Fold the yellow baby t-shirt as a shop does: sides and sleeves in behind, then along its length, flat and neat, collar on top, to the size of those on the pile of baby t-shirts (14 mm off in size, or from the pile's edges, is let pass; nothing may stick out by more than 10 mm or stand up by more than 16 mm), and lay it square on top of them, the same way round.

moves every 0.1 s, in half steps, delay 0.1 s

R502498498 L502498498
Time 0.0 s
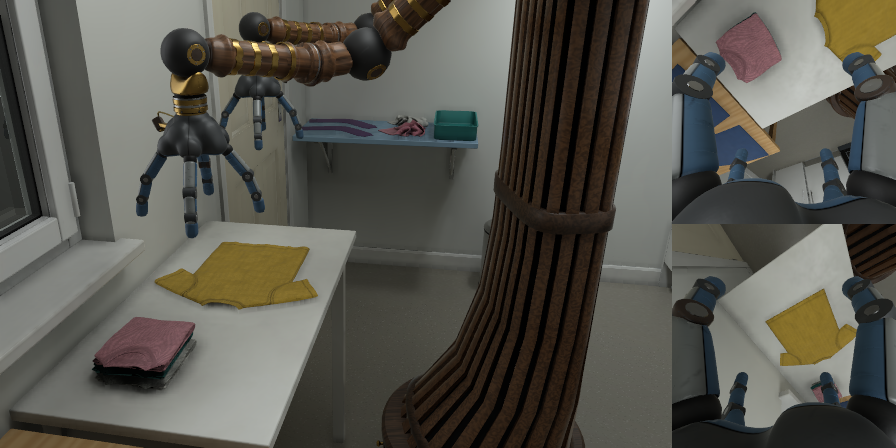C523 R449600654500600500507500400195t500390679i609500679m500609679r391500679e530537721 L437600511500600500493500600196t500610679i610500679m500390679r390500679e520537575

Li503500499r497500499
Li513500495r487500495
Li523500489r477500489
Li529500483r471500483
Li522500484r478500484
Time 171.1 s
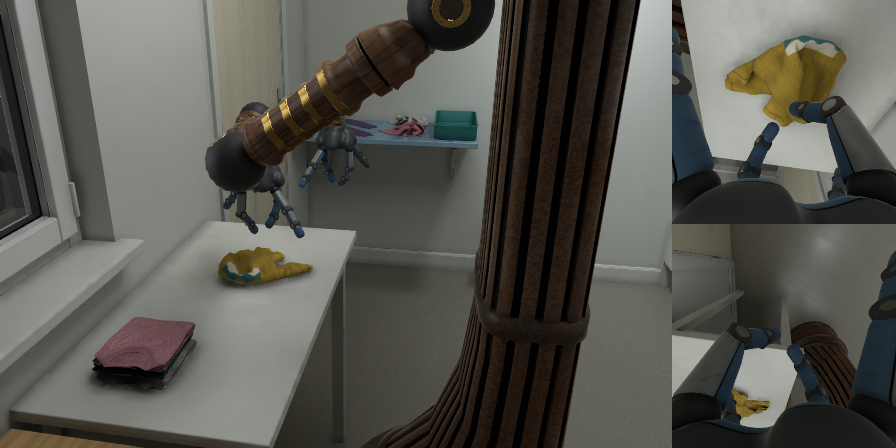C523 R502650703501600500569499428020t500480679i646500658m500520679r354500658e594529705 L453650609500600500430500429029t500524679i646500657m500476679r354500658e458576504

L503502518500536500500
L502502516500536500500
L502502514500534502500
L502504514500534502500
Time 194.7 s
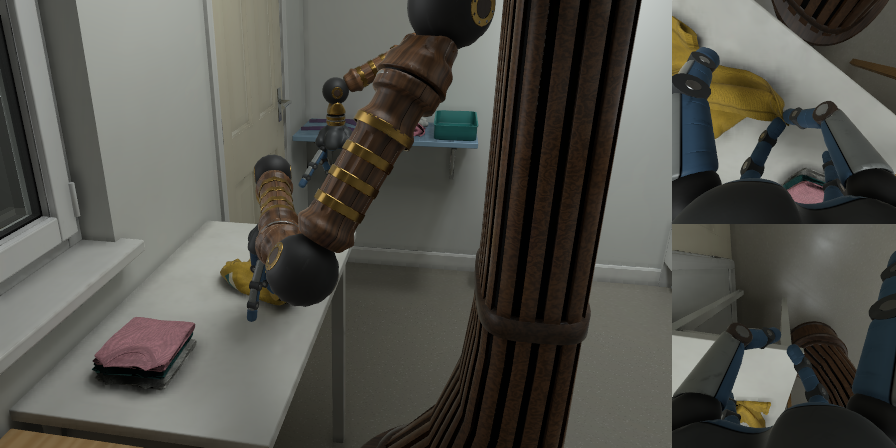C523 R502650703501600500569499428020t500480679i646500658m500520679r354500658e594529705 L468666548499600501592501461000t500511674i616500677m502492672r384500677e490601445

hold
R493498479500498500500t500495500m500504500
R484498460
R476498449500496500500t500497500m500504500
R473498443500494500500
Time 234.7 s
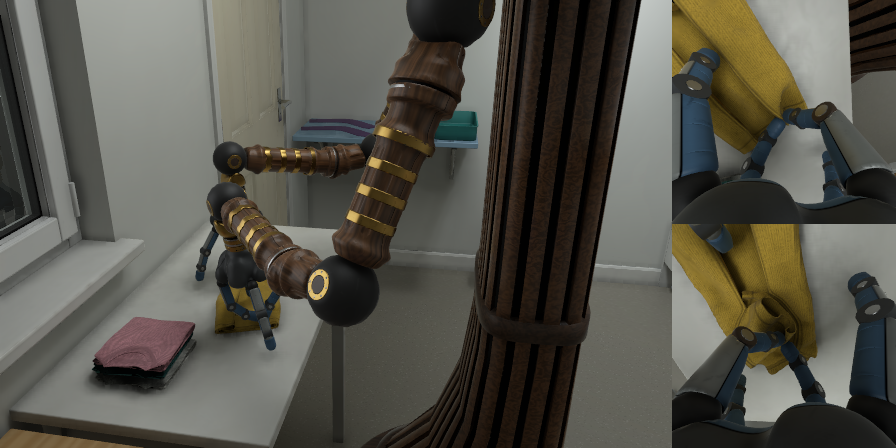C523 R440671595504600500444502583000t500488677i616500677m500507674r385500678e532609638 L459674534517598506594482530000t500511675i616500677m503492672r384500677e505609444

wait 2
Rr499500499
Rt500504498i508500496m500497498r491500496 Lt500489493i508500496m497515490r492500496
Rt500496500i519500489m500507502r481500489 Lt500501499i520500489m497499500r483500491
Rt500491502i522500486m500514504r481500489 Lt500510504i522500487m497487506r478500487
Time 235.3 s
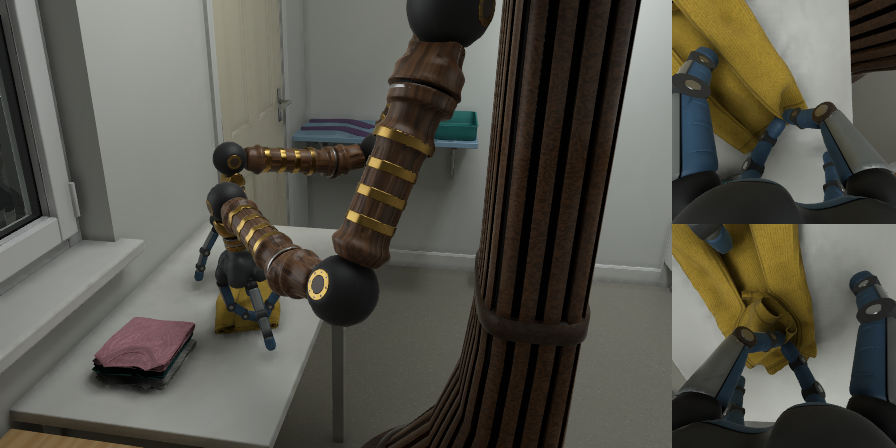C523 R440671595503600500444502583000t500488677i620500675m500507674r379500675e532609638 L459674534517598506594482530000t500511675i620500675m503492673r380500675e505609444

Rt500490503i516500489m500515505r484500489 Lt500511504i520500487m497485507r478500484
Rt500494502i512500491m500509503r486500489 Li513500490m499487506r486500489
R502498500t500497500m500504501r490500492 Lt500504501m500494502
R500494502t500499500i505500496 L498496498
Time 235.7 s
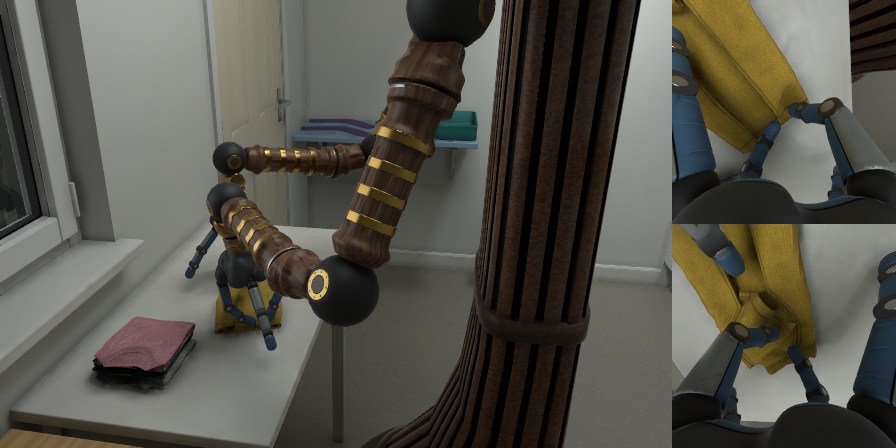C523 R440671595503600500444502583023t500478679i641500661m500521679r358500661e532609638 L459674534517598506594482530024t500522679i644500659m500478679r356500659e505609444

R499490504i504500497m500501500r497500498 L496492499r499500499
R498492500
R500494498 L500494500
R498488500 L498490498498498502500
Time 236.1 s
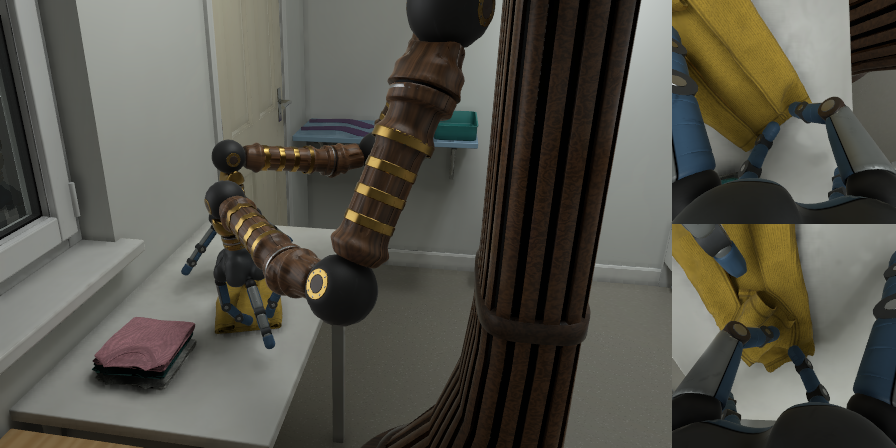C523 R439670595503600500444502583025t500477679i646500657m500522679r353500657e532608638 L458673534517598506594482530026t500523679i645500658m500477679r354500658e505609444

R496482503 L495484497
R497478507502498500500 L495480497501500504500
R498476510 L495478497501500504500
R498474512500496500500 L497474494499500504500
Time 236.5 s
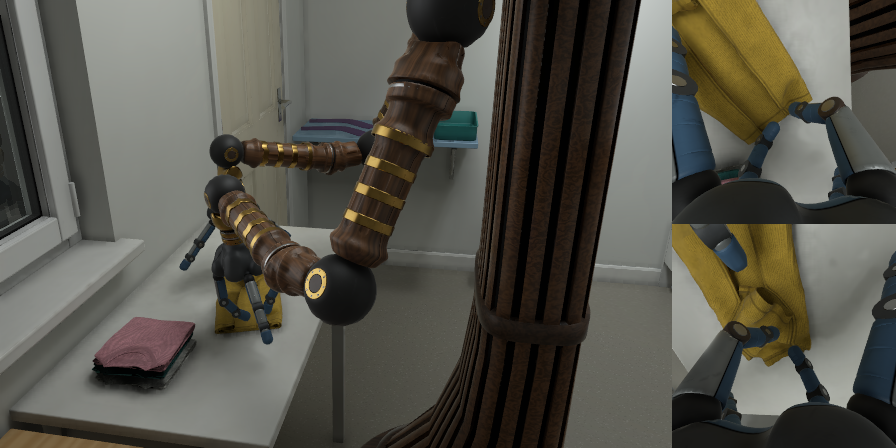C523 R438666596503600501443501582025t500477679i646500657m500522679r354500657e530608639 L456670533515599505594484530026t500523679i645500658m500477679r354500658e504608444

R498474516498494500500e491488520 L501472494499500504500
R500472526498490500500e496486527 L506470489501500506500
R503472534498486500500e500486528 L510468484501500508500
R504472540496482503500e507488531 L511468476502500510500
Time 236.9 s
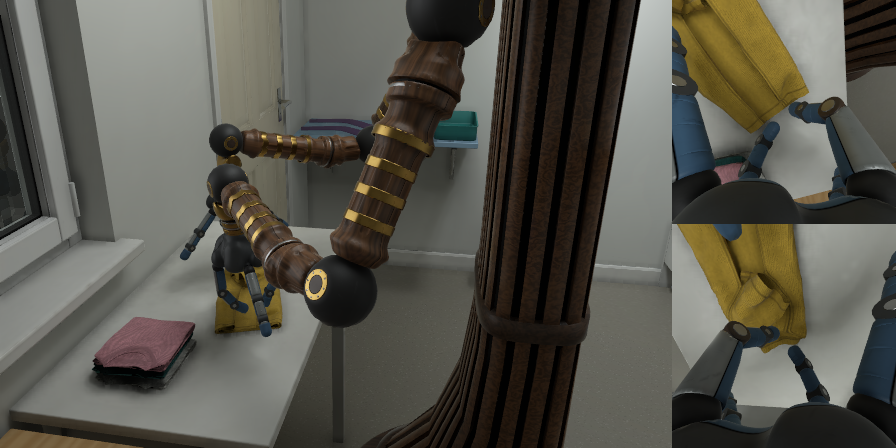C523 R437661601503600500438502579025t500477679i646500657m500522679r354500657e529606643 L456664531511599505594488531027t500523679i645500658m500477679r354500658e504608442

R505472546494480503500e509486535 L514468472502500510500
R506474550494478501500 L516470469501500508500
R506476550492478501500 L518472471501500508500
R505478546494478503500 L516474473499500508500
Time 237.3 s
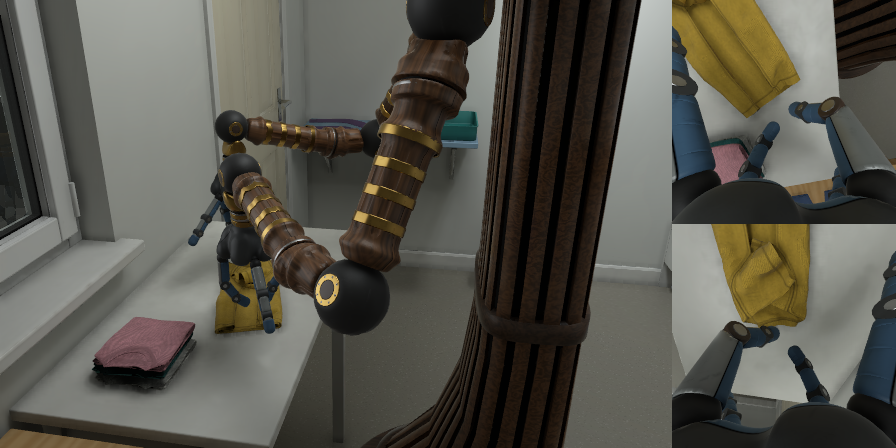C523 R438655611502600496426504567025t500477679i646500657m500522679r354500657e532603650 L459657526504600507595495531027t500523679i645500658m500477679r354500658e508606434

R506482538496482503500 L512478476499500508500
R505490521498490500500 L508488487
L505496495
R500498500500500500500
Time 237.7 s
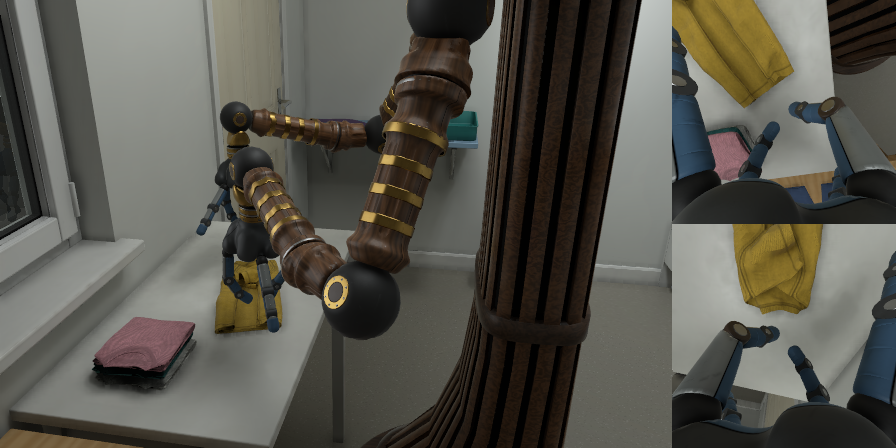C523 R439652617501600493419505559025t500477679i646500657m500522679r354500657e535601655 L461653522499600507595499531027t500523679i645500658m500477679r354500658e511604427

hold
hold
hold
Rt500495502i498500502m500505502r502500502
Rt500475507i490500508m500525507r510500508
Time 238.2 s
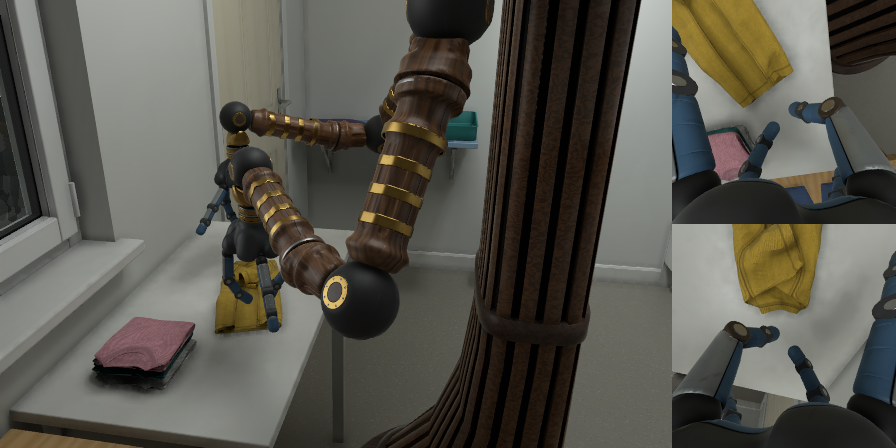C523 R439652618501600493419505559026t500477679i646500657m500523679r354500658e535601655 L461654522499600507595499531027t500523679i645500658m500477679r354500658e511604427

Rt500448508i477500516m500556507r523500515
Rt500434501i469500518m500570501r529500517
Rt500444493i474500513m500561493r525500513
Rt500466492
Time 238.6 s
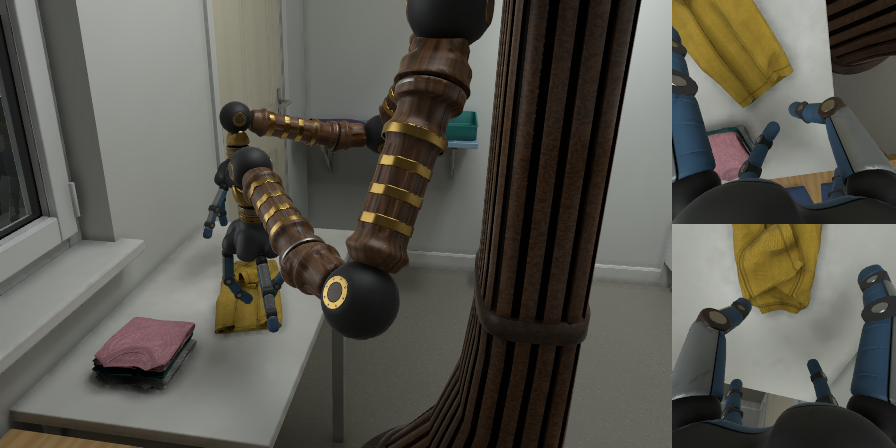C523 R439652617501600493419505559151t500414686i620500675m500585686r380500674e535601655 L461654522499600507595499531027t500523679i645500658m500477679r354500658e511604428

Rt500483495
hold
hold
Rt500500499r501500500
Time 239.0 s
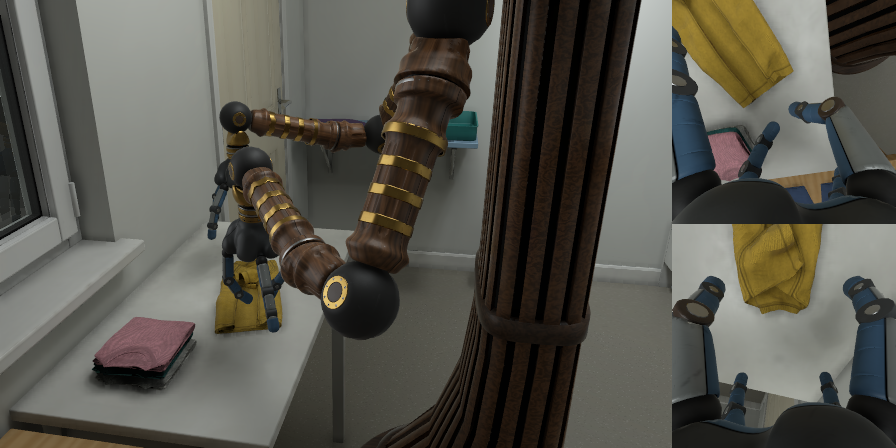C523 R439652617501600493419505559195t500389679i610500679m500609679r389500679e535601655 L461654522499600507595499531027t500523679i645500658m500477679r354500658e511604428

R503500495500498500500t500510500i494500500m500495500r506500500
R503502491500496500500t500513500i488500500m500490500r511500500
R504502487502494502500t500511500i488500500m500489500r511500500
R504502487502492502500t500507499i489500499m500490499r510500499
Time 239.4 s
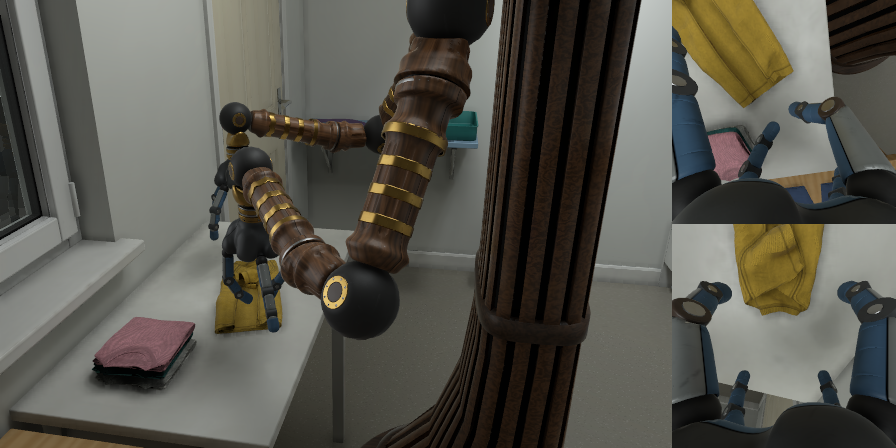C523 R439652616501600493418505557180t500401679i600500679m500601680r399500679e535601655 L461654522499600507595499531027t500523679i645500658m500477679r354500658e511604428

R506502487500492500500t500505500i488500500m500490500r510500500e493494505
R504502487500492500500t500505500i488500500m500489500r511500500
R504502485502492502500t500506500i487500500m500489500r511500500
R505502483502490502500t500507500i488500500m500489500r511500500
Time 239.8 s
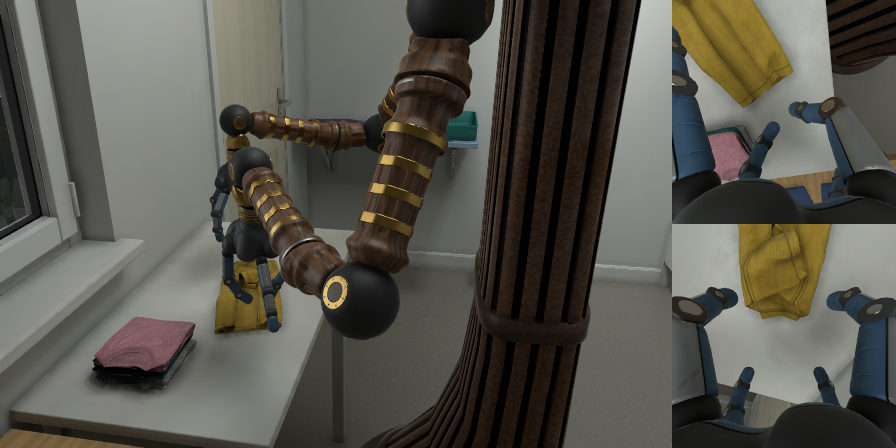C523 R439653614501600494415503552159t500408679i586500679m500588679r412500679e535600656 L461654522499600507595499531027t500523679i645500658m500477679r354500658e511604428

R505502483502490500500t500508500i488500500m500489500r511500500
R505504483502490500500t500508500i488500500m500489500r511500500
R505504483500490502500t500508500i488500500m500489500r511500500
R505504483500490502500t500509500i488500500m500488500r512500500
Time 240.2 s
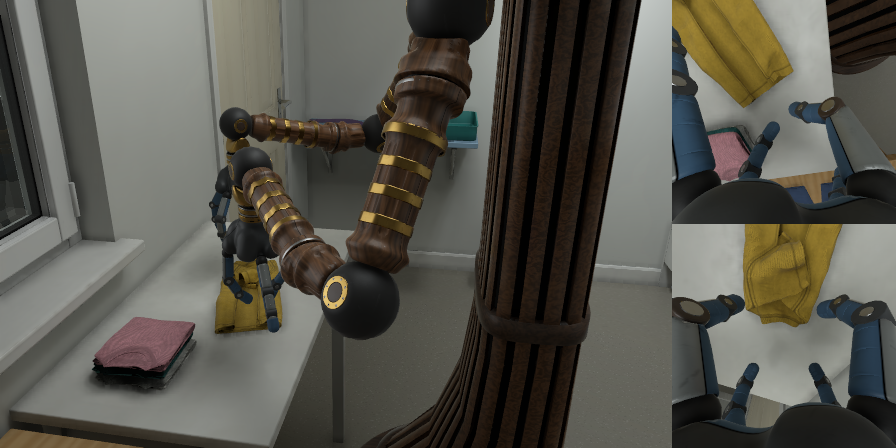C523 R440654610501600496411502545136t500418679i571500679m500574679r426500679e534600655 L461654522499600507595499531027t500523679i645500658m500477679r354500658e511604428

R505504483502490500500t500509500i488500500m500488500r512500500
R504504483502490500500t500509500i488500500m500488500r512500500
R504504483502490502500t500511500i488500500m500488500r512500500
R505506483502490502500t500512500i488500500m500487500r513500500
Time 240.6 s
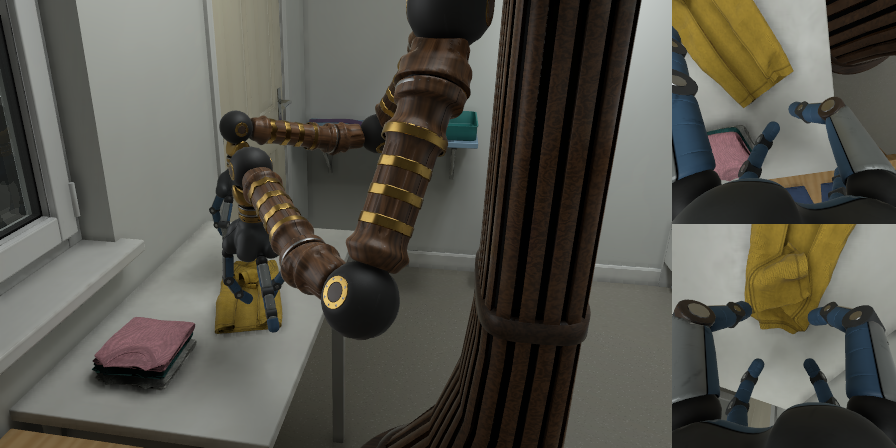C523 R441655606500600497408501538110t500430679i556500679m500560679r440500679e533600655 L461654522499600507595499531027t500523679i645500658m500477679r354500658e511604428

R505506483500490500500t500512500i488500500m500487500r513500500
R505504483500490500500t500512500i488500500m500487500r513500500
R505504483502492500500t500513500i488500500m500487500r513500500
R505504483502492500500t500513500i488500500m500487500r513500500
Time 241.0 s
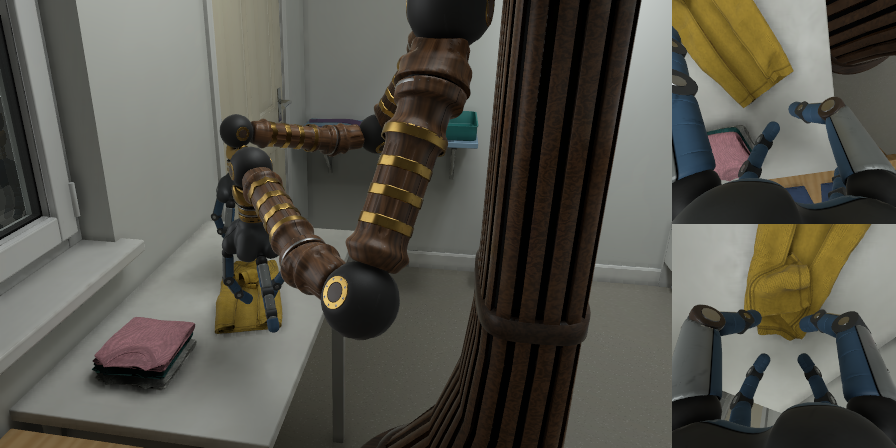C523 R441657603500600498405501531078t500446679i541500679m500544679r456500679e532600654 L461654522499600507595499531027t500523679i645500658m500477679r354500658e511604428

R505506483502490502500t500513500i489500500m500487500r513500500
R504506485500490502500t500513500i494500500m500493500r507500500e490494503
R504506485500492500500t500513499i496500499m500495499r506500499
R504506487500494500500t500503499i494500498m500493498r507500498
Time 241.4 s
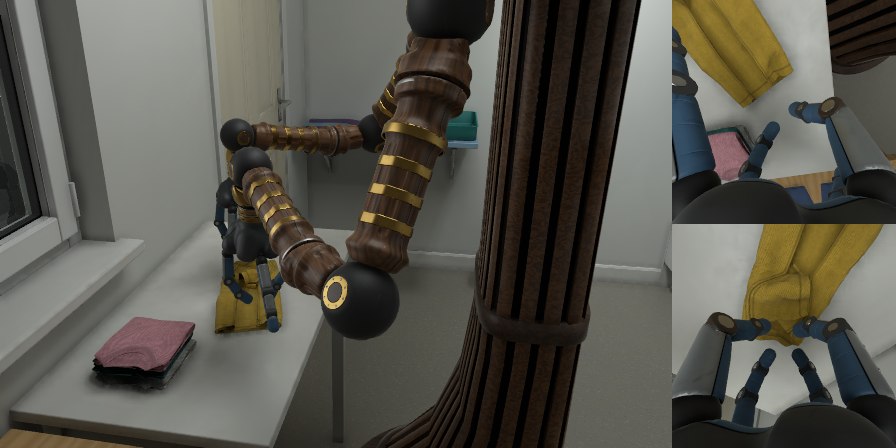C523 R442658599500600499403500525048t500463679i530500679m500531680r469500679e531600654 L461654522499600507595499531027t500523679i645500658m500477679r354500658e511604428

R504506485500494500500t500508495i483500492m500483492r518500492
R504506487500494500500t500504500i500500501m501500500r500500501
R504506487500494500500t500505499i496500498m500495498r505500498
R504506489500494500500t500510496i488500494m500488494r512500493
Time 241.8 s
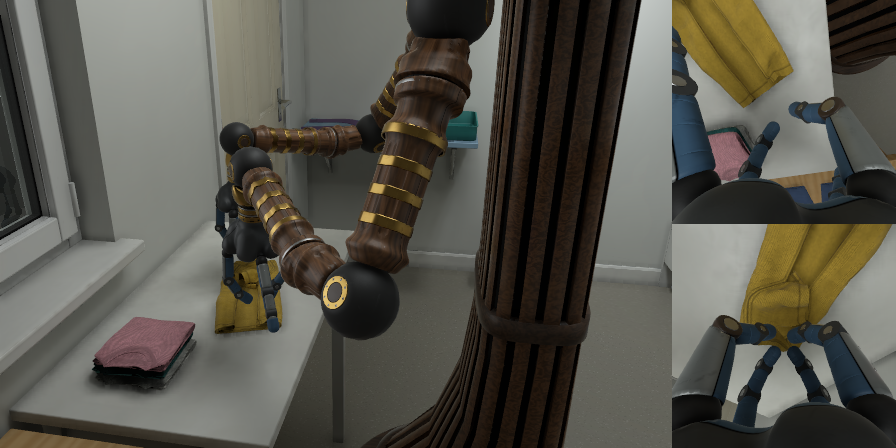C523 R442660596500600500402500520032t500471677i522500676m500523676r478500677e529600653 L461654522499600507595499531027t500523679i645500658m500477679r354500658e511604428

R502504490500494500500t500500501i506500502m500506502r494500501
R502504490r489500504
R502506490500496502500r487500506
R503506491500496502500
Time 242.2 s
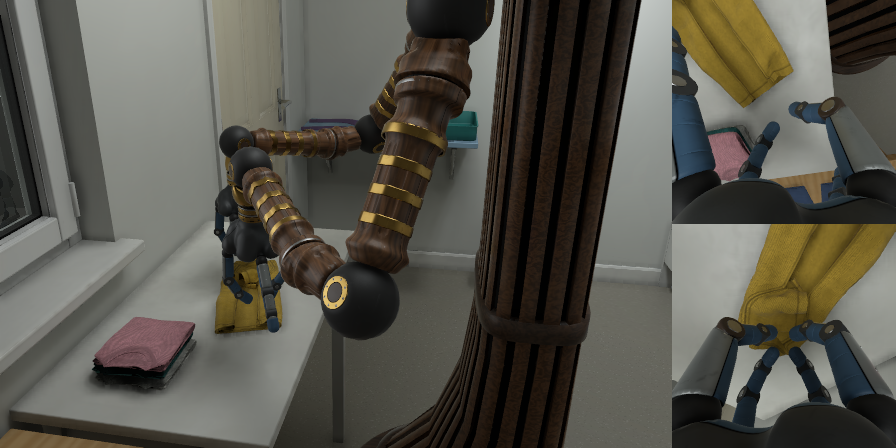C523 R443662594500600500401500517034t500473678i526500678m500526678r474500677e528600653 L461654522499600507595499531027t500523679i645500658m500477679r354500658e511604428

R503504491500496500500t500499501
R502504490500496500500
R502506490
R503506491500498500500
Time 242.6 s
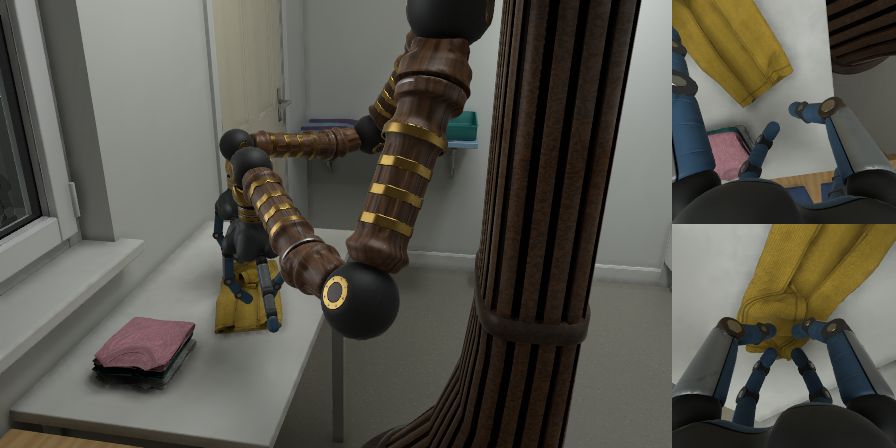C523 R443663592500600500401500514038t500471679i529500678m500529678r471500679e528600652 L461654522499600507595499531027t500523679i645500658m500477679r354500658e511604428

R503506493500496500500
R503506493
R503506495
R503506495500498500500
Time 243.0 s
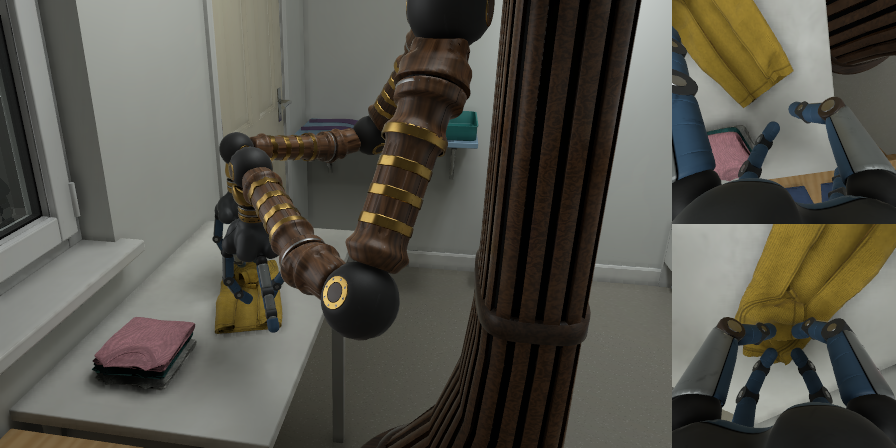C523 R443665590500600500401500512038t500471679i529500678m500529678r471500679e528601651 L461654522499600507595499531027t500523679i645500658m500477679r354500658e511604428

R504506497
R502506498
R502508500
R502508500
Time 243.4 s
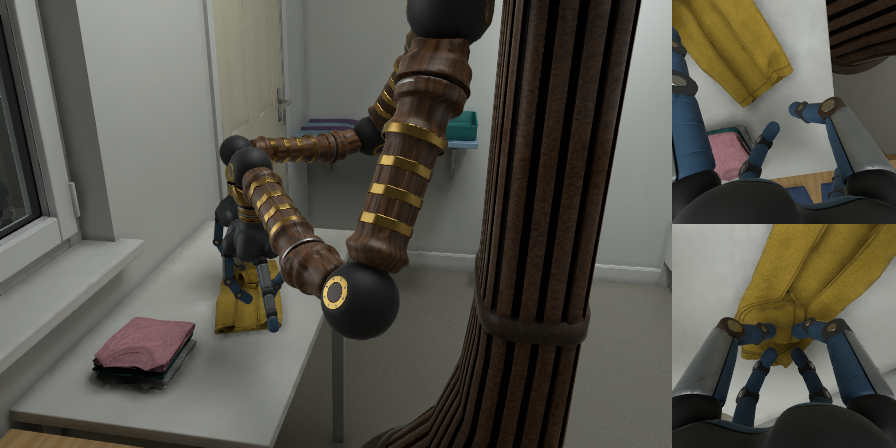C523 R443666590500600500401500511038t500471679i529500678m500529678r471500679e528601650 L461654522499600507595499531027t500523679i645500658m500477679r354500658e511604428

R502506500
hold
hold
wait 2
R502512500
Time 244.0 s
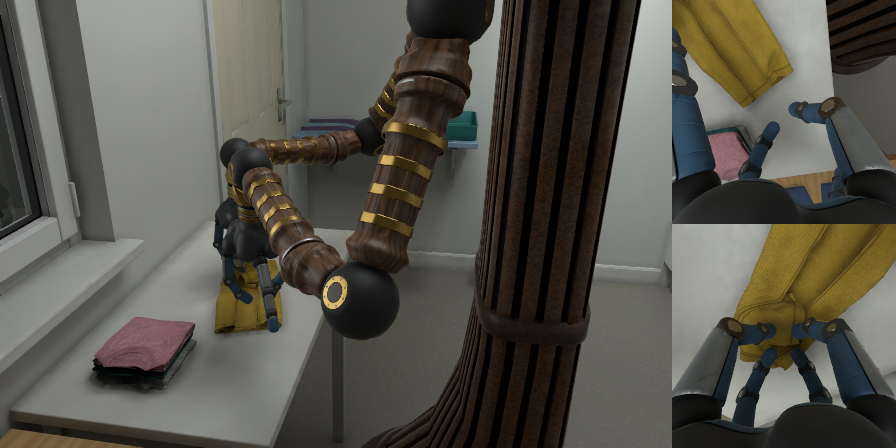C523 R443668590500600500401500511038t500471679i529500678m500529678r471500679e528601650 L461654522499600507595499531027t500523679i645500658m500477679r354500658e511604428

R502524500
R502528500e498500498
R502524500
R502522500
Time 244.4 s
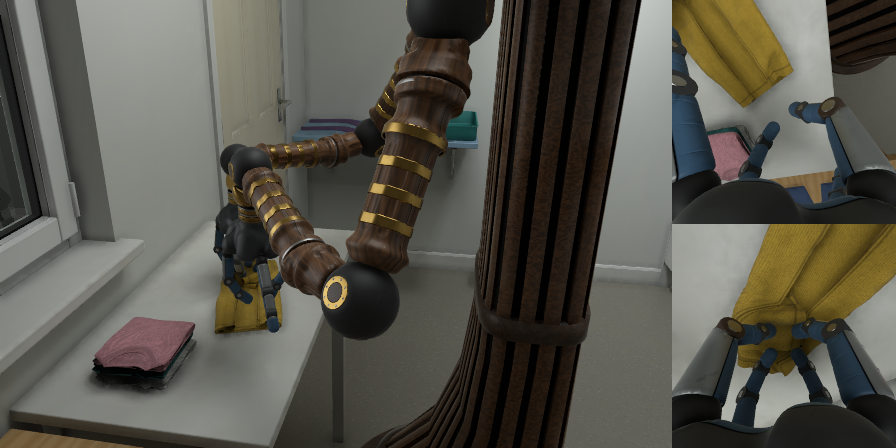C523 R443672590500600500401500511038t500471679i529500678m500529678r471500679e528602650 L461654522499600507595499531027t500523679i645500658m500477679r354500658e511604428

R502518500
hold
hold
hold
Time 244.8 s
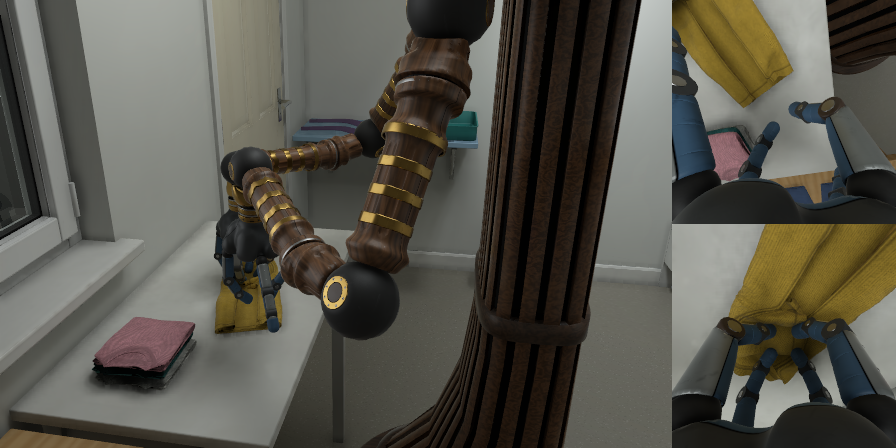C523 R443676590500600500401500511038t500471679i529500678m500529678r471500679e529602649 L461654522499600507595499531027t500523679i645500658m500477679r354500658e511604428

Rm500500501
hold
R502502502i500500501
R502504502
R502506502
R500506500i501500500
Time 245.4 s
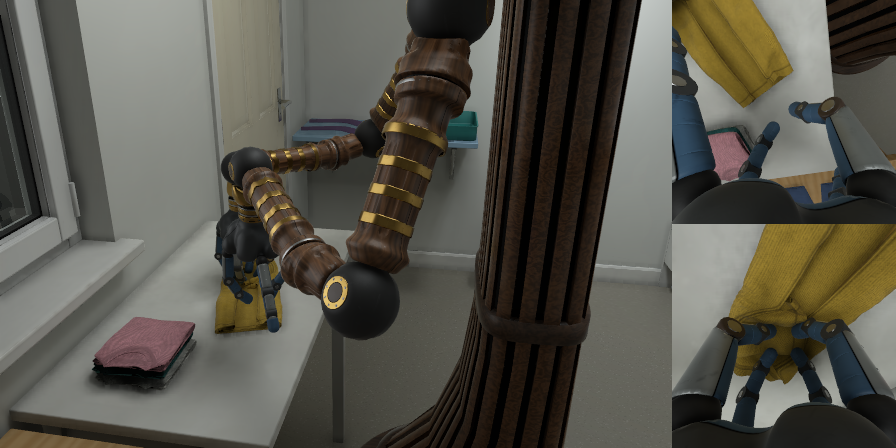C523 R443676590500600500401500511037t500471679i528500679m500529679r471500679e529602649 L461654522499600507595499531027t500523679i645500658m500477679r354500658e511604428

R500508500
hold
R502508502m500501500
hold
hold
R502510502
Ri502499501
Rt500499501
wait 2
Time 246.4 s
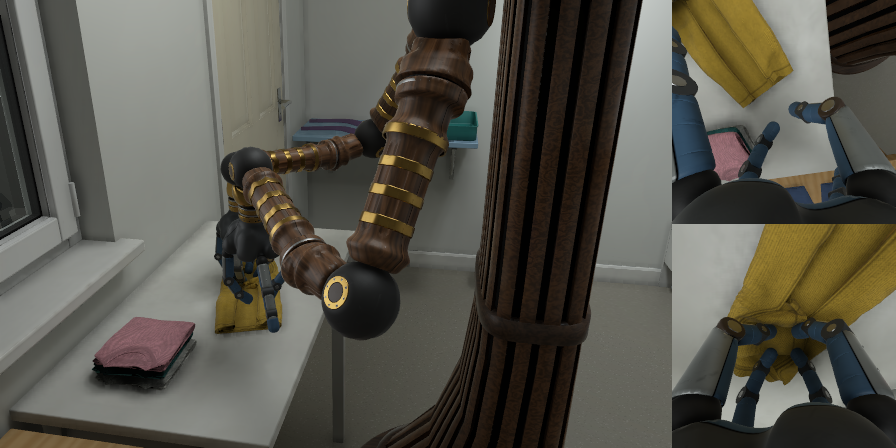C523 R443676590501600500401501511037t500472679i528500679m500529679r471500679e529602649 L461654522499600507595499531027t500523679i645500658m500477679r354500658e511604428

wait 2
Rt500498501
R500496502
R500492502i502499501
R501482506i502500501
R504462512
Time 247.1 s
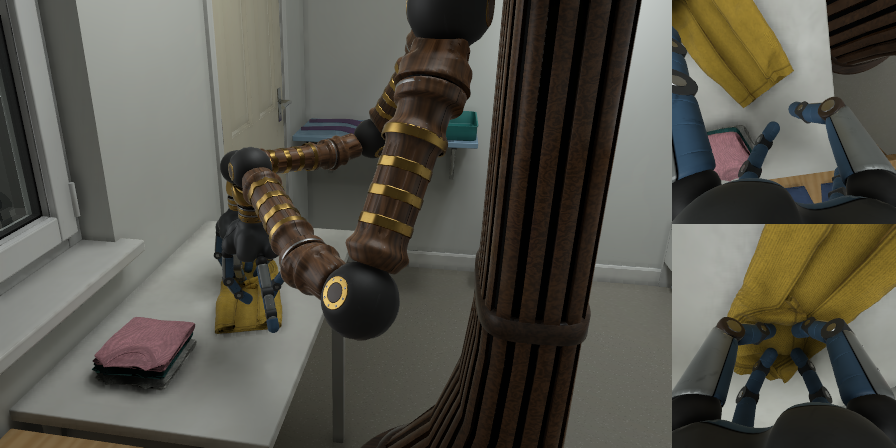C523 R443675590501600500401501511039t500470679i529499679m500529679r471500679e529602649 L461654522499600507595499531027t500523679i645500658m500477679r354500658e511604428

R504452528500500502500i500501500
R506454550t500501500i499500499
R503468548
R502486526
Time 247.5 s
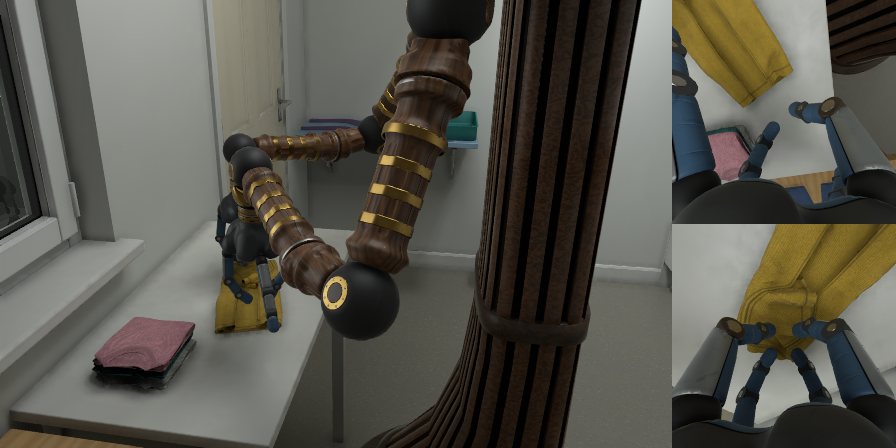C523 R443666598499600500401499511039t500471679i529500679m500529679r471500679e531601653 L461653522499600507595499531027t500523679i645500658m500477679r354500658e511604428

hold
hold
hold
Lt500504502i499500501m500496502r501500502
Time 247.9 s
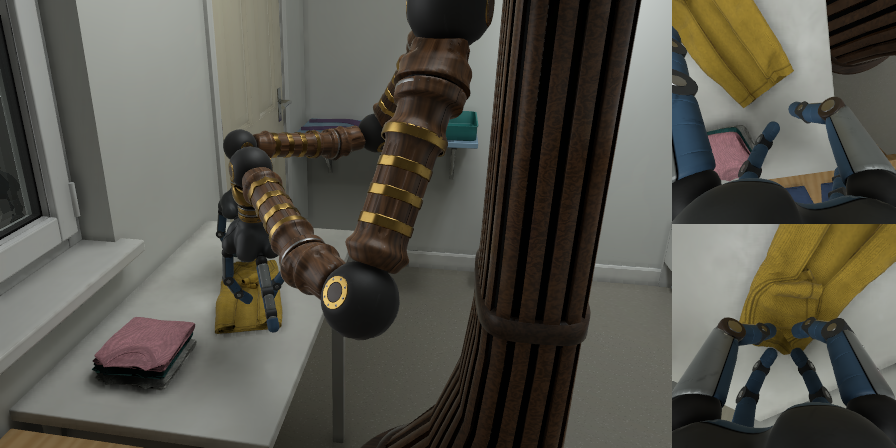C523 R443665599500600500401500511038t500471679i529500679m500529679r471500679e532600655 L461654522499600507595499531027t500523679i645500658m500477679r354500658e511604428

Lt500525507i491500507m500475507r510500508
Lt500546508i478500515m500444507r523500516
Lt500562501i470500517m500433501r526500516
Lt500558494i474500513m500439493r523500511
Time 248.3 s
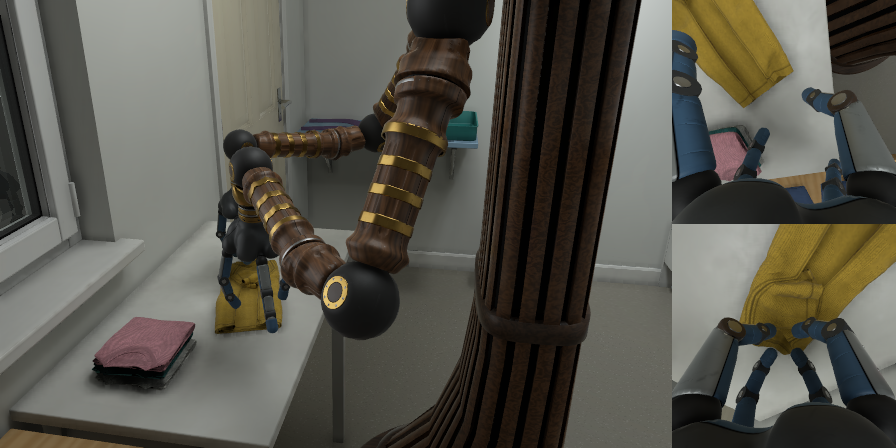C523 R443665599500600500401500511038t500471679i529500679m500529679r471500679e532600655 L461654522499600507595499531101t500560687i630500669m500439688r373500672e511604428

Lt500539492
Lm500482494
Lt500507497m500494497r502500500
hold
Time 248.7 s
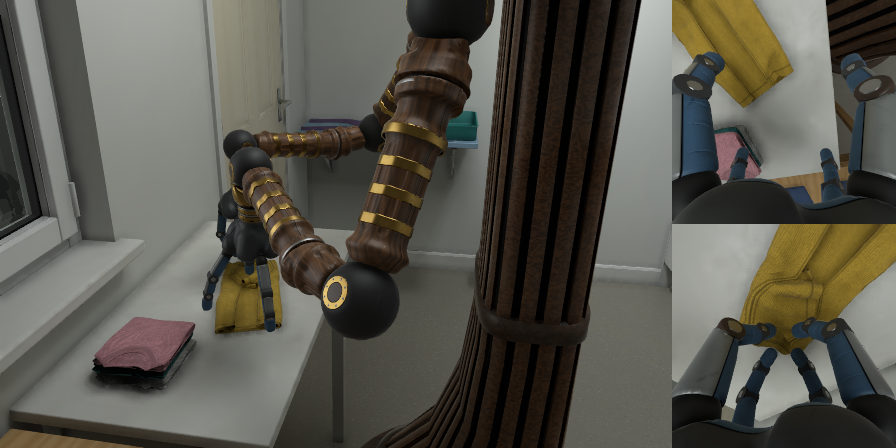C523 R443665599500600500401500511038t500471679i529500679m500529679r471500679e532600655 L461654522499600507595499531196t500609680i610500679m500391680r390500679e511604428

Lt500500499
Rt500495499i505500500m500505500r495500500 L502498500500498500500t500489500i494500500m500505500r505500500
R502498498t500489499i511500500m500511500r489500500 L502498498t500487500i488500500m500511500r511500500
R504498497500502500500t500485500i515500500m500515500r485500500e494496501 L504500497500498500500t500489500i488500500m500512500r511500500
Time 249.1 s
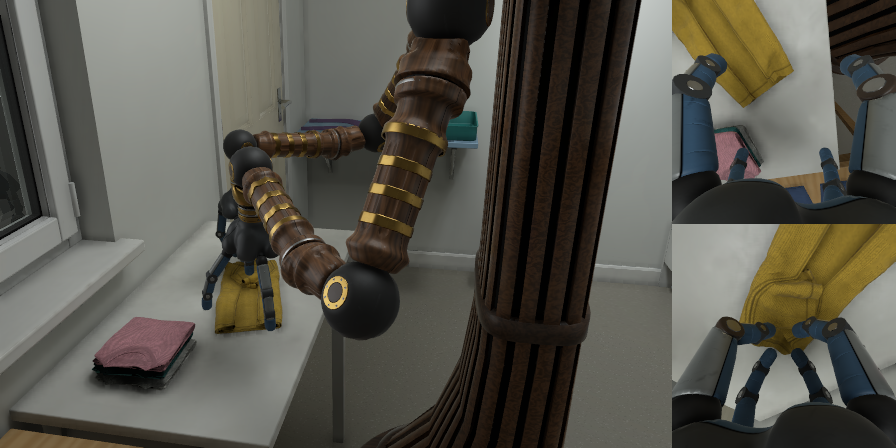C523 R443665599500600500401500511043t500468679i531500679m500531679r469500679e532600655 L461653522499600507595499531189t500603679i606500679m500394679r394500679e511604428

R504498497500504500500t500483500i517500500m500517500r482500500 L504500497500496500500t500493500i489500500m500511500r510500500
R501500496500504500500t500483500i518500500m500518500r482500500 L504500497500496500500t500495500i488500500m500511500r511500500
R503500495500504500500t500483500i518500500m500519500r482500500 L504500497500496500500t500496500i488500500m500511500r510500500
R503500495500504502500t500483500i518500500m500519500r482500500 L504500497500496500500t500495500i489500500m500511500r510500500
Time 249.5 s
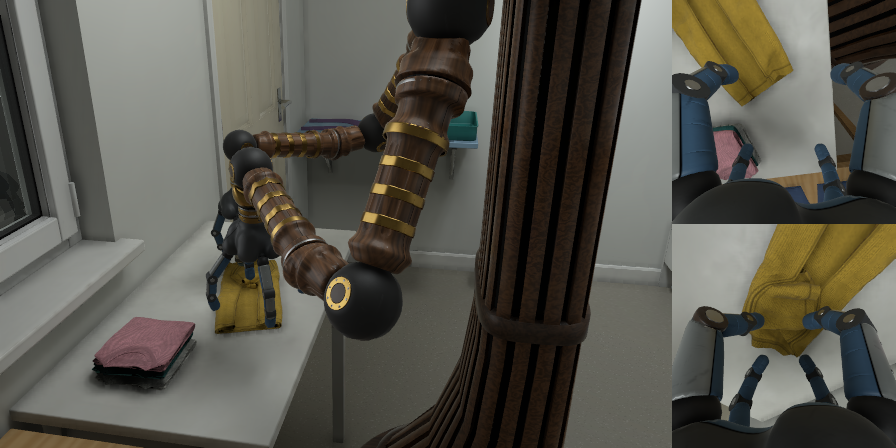C523 R443665598500600500401500513086t500446679i552500679m500552679r448500679e531600655 L461654521499600507594498534164t500593679i590500679m500409679r409500679e512604427

R504498497500504502500t500483500i518500500m500518500r482500500 L504500497500496500500t500493500i488500500m500511500r511500500
R502498498500504500500t500483500i519500500m500518500r481500500 L506500497500496500500t500492500i488500500m500511500r511500500
R501500496500504500500t500483500i519500500m500518500r481500500 L506500497498496500500t500492500i488500500m500511500r511500500
R503500495500504500500t500483500i518500500m500518500r482500500 L504500497498494500500t500491500i488500500m500512500r511500500
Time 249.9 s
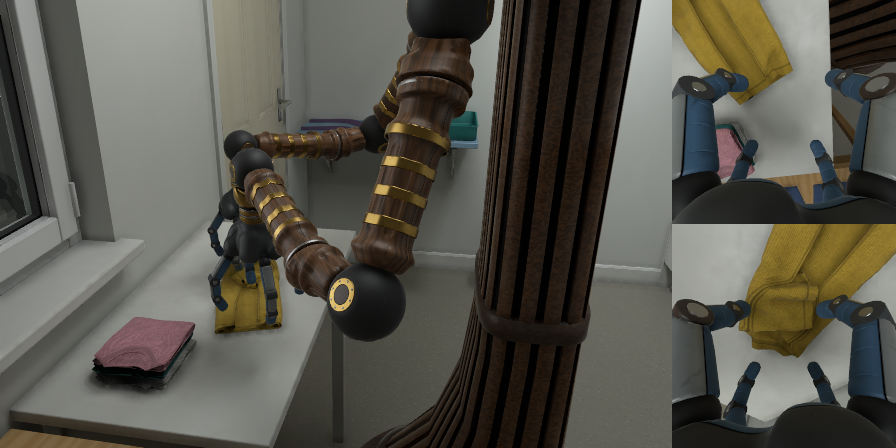C523 R443665598499600500401499517131t500424679i575500679m500575679r425500679e532600654 L462654520499600507593498537141t500584679i575500679m500423679r422500679e513604427

R503500495500506500500t500484500i518500500m500518500r482500500 L504500497500494500500t500491500i488500500m500512500r511500500
R503498495500506500500t500483500i518500500m500518500r482500500 L505500495500496498500t500491500i488500500m500512500r512500500
R503498493500506500500t500482500i518500500m500518500r483500500 L505500495500496498500t500491500i488500500m500512500r512500500
R503500495500506500500t500490500m500512499r488500499 L504500497500494500500t500489500i488500500m500512500r512500500
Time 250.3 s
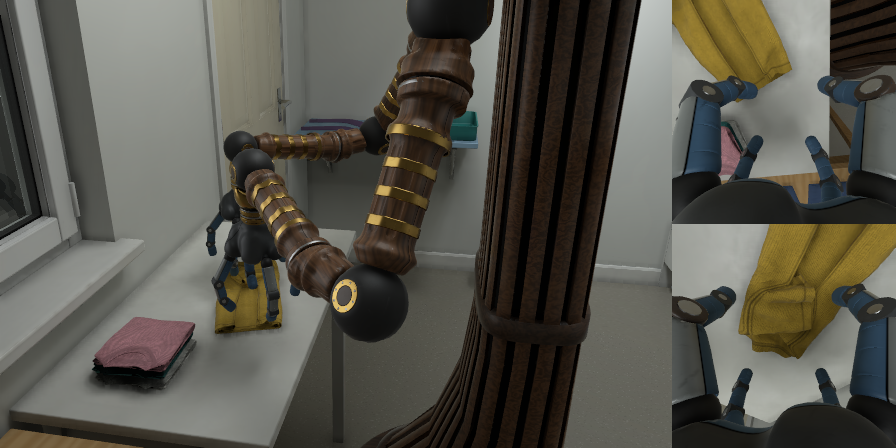C523 R444665597499600500402499521177t500401679i599500679m500598680r401500680e532601653 L462654520500600506591498540115t500572679i561500679m500438679r436500679e514605427

R503500495500506500500t500494500 L504500497498494500500t500488500i488500500m500512500r513500500
R503498495500506500500t500497500 L503500495498494500500t500488500i488500500m500513500r513500500
R503498495500506500500t500499500 L505500495500494500500t500488500i488500500m500513500r513500500
R503500495500506500500 L505500495500494500500t500488500i487500500m500513500r513500500
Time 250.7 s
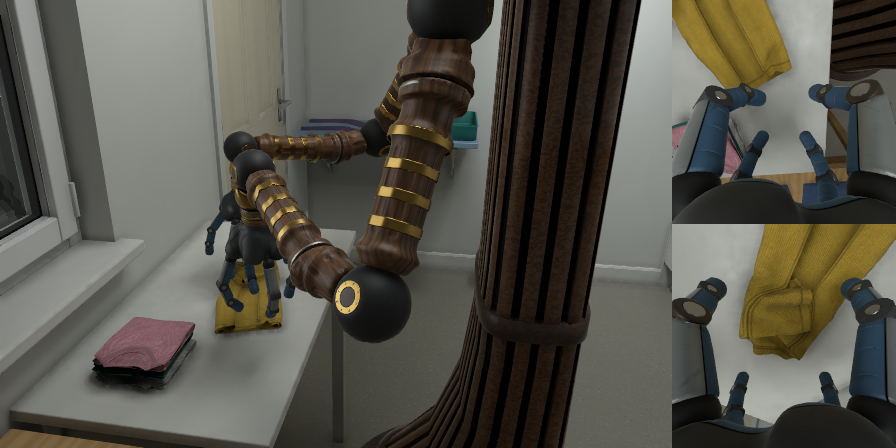C523 R444665596500600500403500525195t500391679i607500679m500607679r393500679e532602651 L463654519499600505590498545085t500557679i546500679m500453679r451500679e515605428

R503500493500504500500 L506500497500494500500t500488500i487500500m500513500r514500500
R503500493500506500500 L506500497500494500500t500488500i494500500m500512500r513500500
R503500495500506500500 L503500495498494500500t500488500i494500499m500506499r507500499
R503500495500506500500 L503500495498494500500t500488500m500504499r505500499
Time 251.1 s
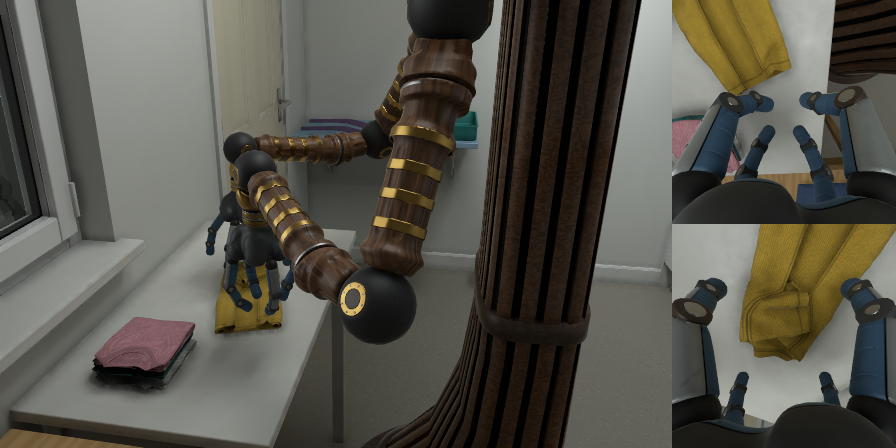C523 R444665595500600500405500530195t500392679i607500679m500607679r393500679e533603650 L463655518499600505587498549054t500542679i534500679m500468679r467500680e517606427

R503500493500506502500 L506500497500494500500t500498499i494500498m500506498r506500498
R503500493500506502500 L505500495500492500500t500491496i482500493m500517493r517500493
R503498495500506500500 L505502495498492498500t500496500i500500501m500500501r499500500
R503498495500508500500 L505502495498494498500t500492498i494500497m500506497r507500497
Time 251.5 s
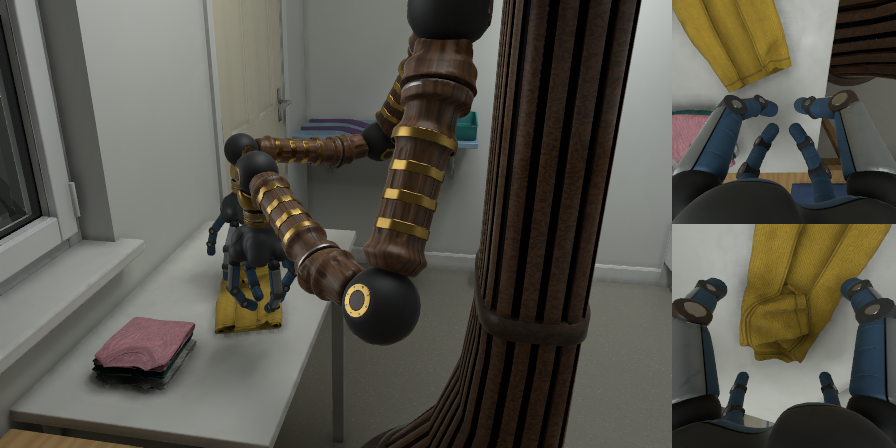C523 R445666593499600500406499534195t500392679i607500679m500607679r393500679e533604648 L464655517499600504584498554033t500531677i522500675m500479675r479500675e518606427

R503500495500508500500 L503500495500494500500t500503502i508500503m500492503r492500503
R503500495500506500500 L503500495500494500500t500501501m500494502
R503500493500506500500 L505500495500494500500r493500503
R503498493500506500500 L506500497498494500500
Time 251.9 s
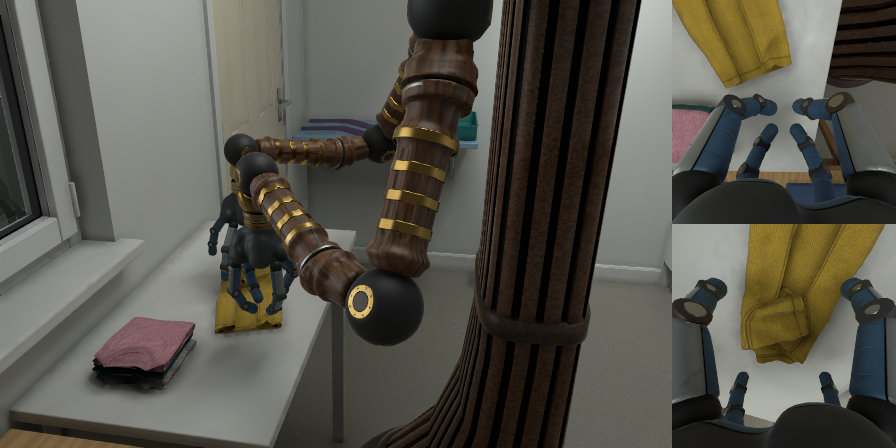C523 R445666592500600500408500539195t500392679i607500679m500607679r393500679e534605647 L464655516500600504582498557039t500530678i528500678m500472678r472500678e520607428

R503498495500506500500 L506500497498494500500e493496495
R503500495500506500500 L506502497500492500500e486490488
R503500495500506500500 L505502495500492500500e486488486
R503500493500506500500 L505500495500494500500e491492491
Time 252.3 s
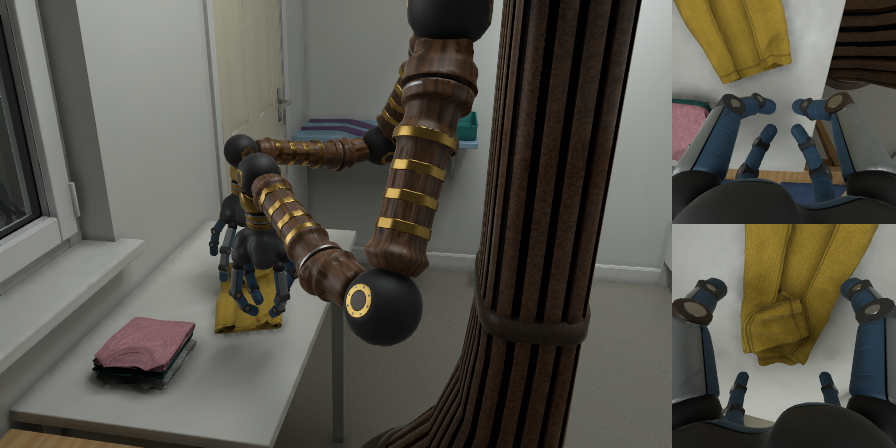C523 R445666591500600500410500543195t500392679i607500679m500607679r393500679e534606645 L465656515499600503579499562040t500530678i529500678m500471678r471500679e519606426

R503500493500508500500 L503500495500494500500e498498498
R505500493500508500500 L503500495500494500500
R505498495500506502500e498500498 L505500495498494500500
R503498495500506502500 L505500495498494500500
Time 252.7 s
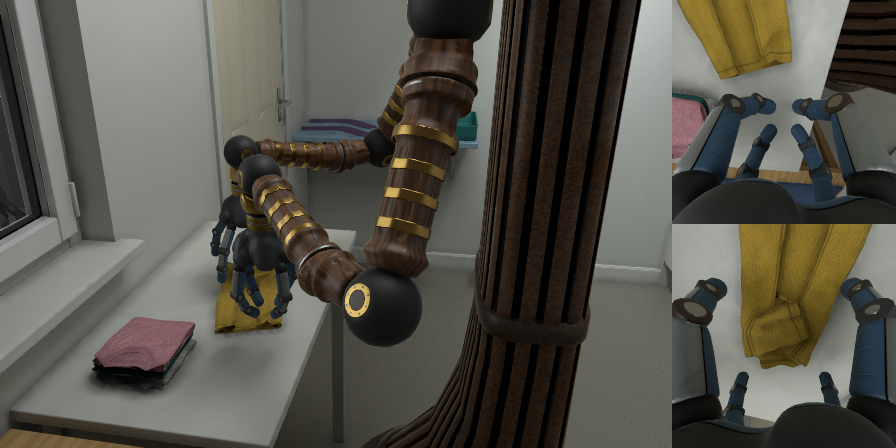C523 R446666590500600500413500548195t500392679i607500679m500607679r393500679e534607643 L466656514499600503576499565040t500530678i529500678m500471678r471500679e518605424

R503500495500506500500 L506500497500494498500
R503500495500506500500 L504500497500494498500
R501500496500504500500 L504500497500494500500e491494493
R503500495500504500500 L506500497498494500500e484488486
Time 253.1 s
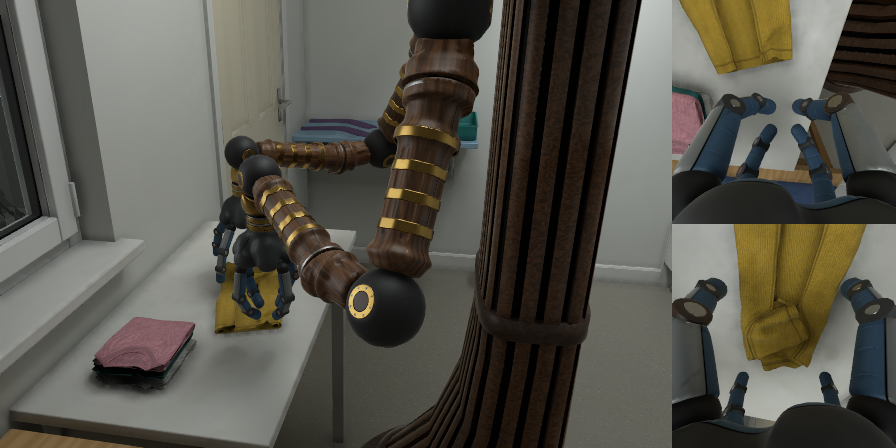C523 R446666589500600500415500552195t500392679i607500679m500607679r393500679e535608642 L466656514500600502572498569040t500530678i529500678m500471678r471500679e520605425

R503500495500506500500 L505500495498494500500e484486488
R503498495500506500500 L504500497500494500500e491492491
R503498495500506500500 L504500497500496500500
R503500495 L506500497500496500500
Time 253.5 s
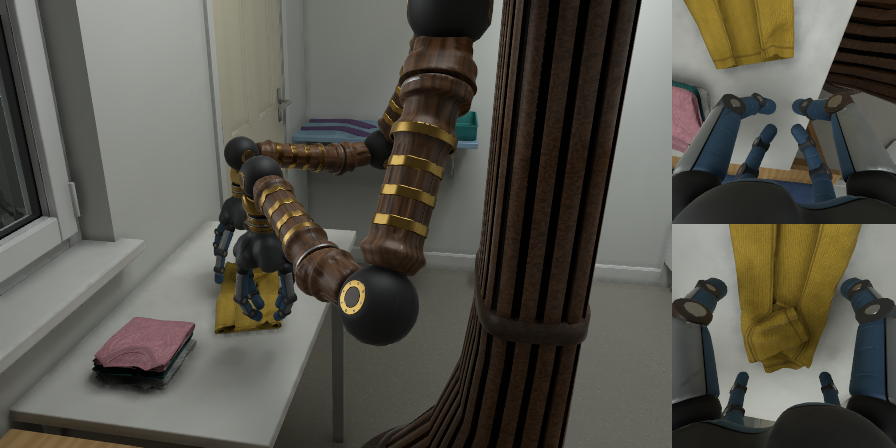C523 R446666588500600500417500556195t500392679i607500679m500607679r393500679e535608641 L467657513500600501569499572040t500530678i529500678m500471678r471500679e517602422

R504500497500504500500 L506500497500494500500
R504500497500506500500 L504500497
R504498497 L504500497498496500500
R501498496500504500500 L504500497498496500500
